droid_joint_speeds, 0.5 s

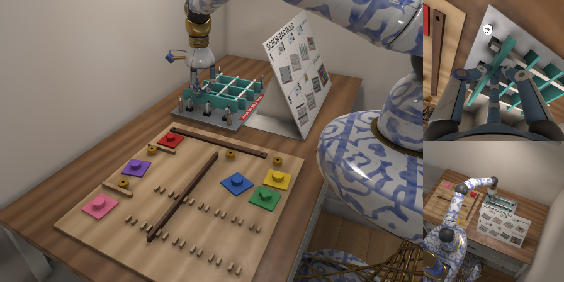R joints -10 65 -44 67 46 66 54, 632 -111 80, -3 4 -100, 1 -100 -4, 3, tips 0 -13 146, 6 5 145, -5 5 145. Torso joints 575. Base. Camera 170 639 522, 40 -70 -59, -87 -48 -2

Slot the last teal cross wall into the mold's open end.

[0.01, 0.04, 0.02, 0.00, 0.01, -0.04, -0.01, 0.95, 0.000, 0.000, 0.000, 0.000, 0.000, 0.000, 0.000, 0.000, 0.000, 0.000, 0.000, 0.000, 0.000]
